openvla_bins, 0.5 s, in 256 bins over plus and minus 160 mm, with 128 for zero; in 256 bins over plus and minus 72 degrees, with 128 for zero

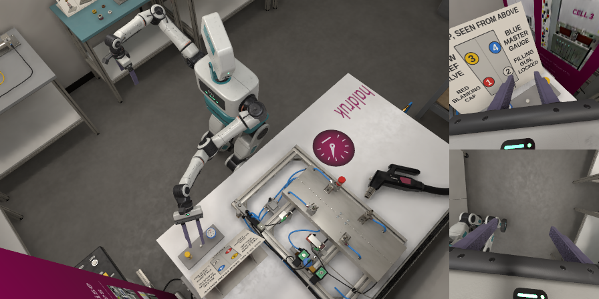R -534 -417 1883, 6 44 90, -67 -65 36, 128. L -130 433 1556, 25 95 18, -97 26 -4, 49. Base. Camera 1740, -6 -44 -90

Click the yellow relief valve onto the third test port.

128 128 128 128 128 128 255 88 136 148 122 132 137 98 128 128 128
